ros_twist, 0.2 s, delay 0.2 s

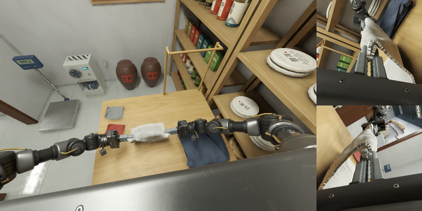R 378 -97 986, -1 100 -6, 25 6 97, 6. L 377 104 986, -1 -100 -6, -25 6 -97, 7. Base. Head -9 54. Camera 122 -11 1624, 58 -9 -81, -15 -99 0

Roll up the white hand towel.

right_twist: {linear: {x: 0.026, y: 0.003, z: 0.010}, angular: {x: 0.04, y: 0.70, z: -0.02}}
right_gripper: {position: 0.004}
left_twist: {linear: {x: 0.029, y: 0.002, z: 0.010}, angular: {x: -0.02, y: 0.69, z: 0.01}}
left_gripper: {position: 0.005}
cmd_vel: {linear: {x: 0.000, y: 0.000}, angular: {z: 0.00}}
head: {pan: 0.00, tilt: 0.00}
